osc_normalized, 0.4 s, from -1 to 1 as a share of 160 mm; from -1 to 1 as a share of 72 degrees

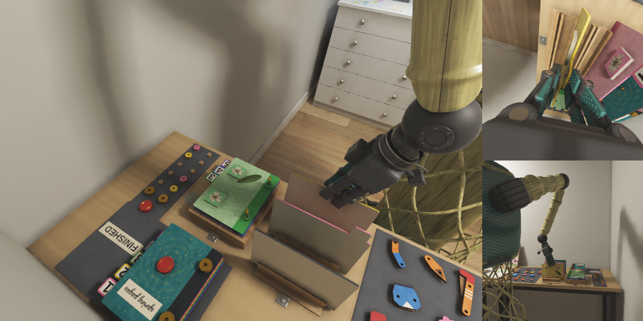R 509 14 949, 18 -29 -94, 83 56 -2, 19. Base. Camera 834 220 1375, -31 -62 -72, -91 42 3

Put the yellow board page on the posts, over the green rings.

[0.001, -0.001, -0.016, -0.001, 0.001, 0.006, 0.99, 0.000, 0.000, 0.000]
